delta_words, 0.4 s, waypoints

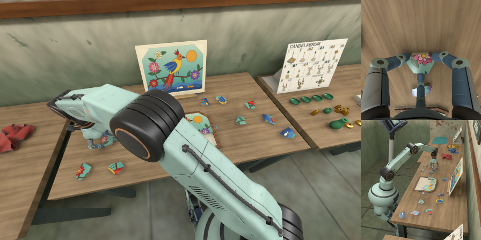R -355 547 266, 0 100 0, 44 0 90, 52, tips 0 -34 146, 29 17 146, -30 17 146. Base. Head -10 55. Camera 561, 0 82 57, 100 0 0

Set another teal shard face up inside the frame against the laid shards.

R up 9 tipaway 0 close 17t500525490i470483485m530483485 E500500
